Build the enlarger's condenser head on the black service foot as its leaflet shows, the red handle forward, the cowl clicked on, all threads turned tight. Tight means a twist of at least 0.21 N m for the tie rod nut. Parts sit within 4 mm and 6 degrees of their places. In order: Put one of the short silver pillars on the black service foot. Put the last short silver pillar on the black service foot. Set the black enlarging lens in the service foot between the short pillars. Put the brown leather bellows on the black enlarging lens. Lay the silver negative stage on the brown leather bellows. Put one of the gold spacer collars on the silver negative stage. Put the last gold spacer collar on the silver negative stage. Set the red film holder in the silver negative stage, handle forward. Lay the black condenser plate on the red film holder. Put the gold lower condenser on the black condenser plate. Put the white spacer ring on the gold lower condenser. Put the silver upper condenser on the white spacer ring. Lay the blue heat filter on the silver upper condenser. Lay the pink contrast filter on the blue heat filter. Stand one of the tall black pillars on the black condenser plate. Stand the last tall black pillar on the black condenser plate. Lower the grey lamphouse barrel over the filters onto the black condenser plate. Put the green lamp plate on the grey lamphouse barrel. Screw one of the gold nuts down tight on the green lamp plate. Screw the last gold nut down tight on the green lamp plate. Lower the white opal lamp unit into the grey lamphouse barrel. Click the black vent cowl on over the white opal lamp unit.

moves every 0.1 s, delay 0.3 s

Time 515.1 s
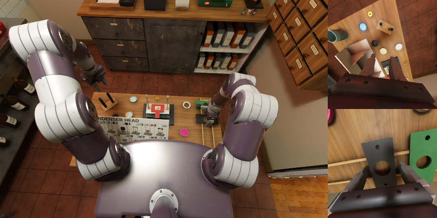C562 R572726349500600498505502600089e566603328 L416656365500600500557500582039e434551317 E503563

R500499500500500500460
R500499500500500500460
R500499500500500500460 L500499499
R500499500501500500490
R500497499501500500490
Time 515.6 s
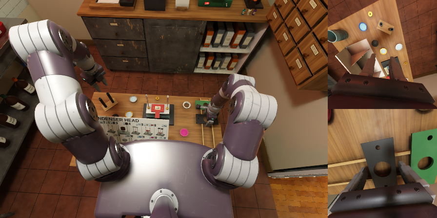C562 R572727349500600498505502600072e566603328 L416656365500600500557500582039e434551317 E503563

R500488499500500500490
R500476499
R500463498
R500454498
R500450499
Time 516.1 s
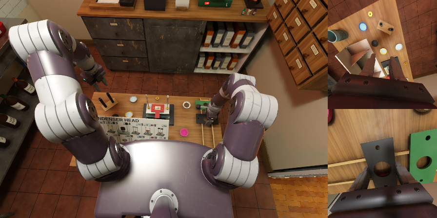C562 R572723349500600499505501600071e566598327 L416656365500600500557500582039e434551317 E503563

R499450499
R498450499
R495449500
R490450501
R484452501500499500500
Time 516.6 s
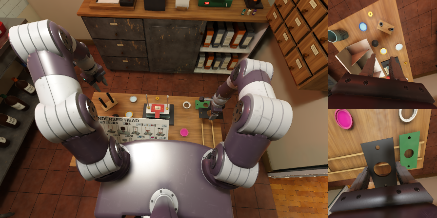C562 R571698349500600499505501600071e564575321 L416656365500600500557500582039e434551317 E503563

R476456502
R469460503
R463467504
R458473505
R455480505
